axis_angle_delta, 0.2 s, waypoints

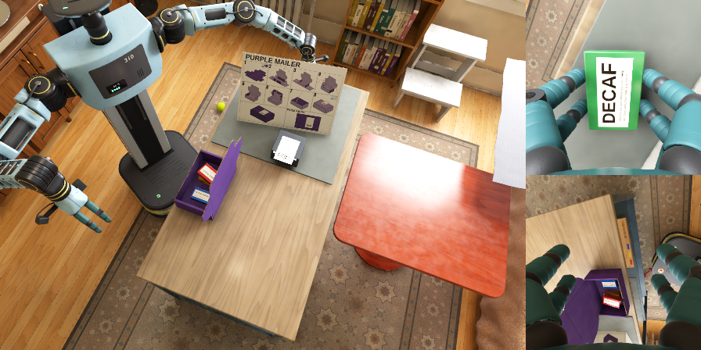R 478 -352 1124, 25 6 -96, -93 -25 -26, 86, tips 19 -51 131, 19 51 131, -19 51 131, -19 -51 131. L 353 718 816, 9 15 -98, 86 -51 0, 52, tips 19 35 131, 19 -34 131, -19 -34 131, -19 35 131. Base. Camera 1008 -223 2094, -29 31 -90, 66 75 5

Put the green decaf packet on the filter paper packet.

right position: 0.0 0.1 0.0; rotation: -0.51 -0.37 0.77 0.6; gripper: 8.5; thumb: 0.0 -0.1 0.0; index: 0.0 0.0 0.0; middle: 0.0 0.0 0.0; ring: 0.0 0.0 0.0
left position: 0.0 0.0 -0.3; rotation: 0.94 0.14 0.30 0.2; gripper: 3.4; thumb: 0.0 -1.8 -0.4; index: 0.0 2.7 -0.7; middle: 0.0 2.7 -0.7; ring: 0.0 -2.8 -0.7
base: 0.0 0.0 0.0
